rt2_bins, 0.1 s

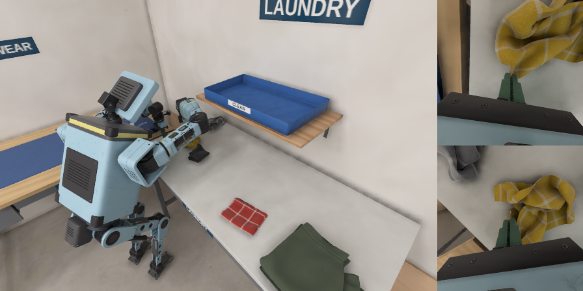R 584 -75 67, 7 6 -100, -64 -76 -9, 2. L 455 25 64, 3 -4 -100, -34 -94 2, 2. Base. Camera -397 -951 860, 68 43 -59, 50 -87 -6

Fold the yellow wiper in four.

0 123 127 134 129 128 119 252 126 134 134 127 127 115 253 128 128 128
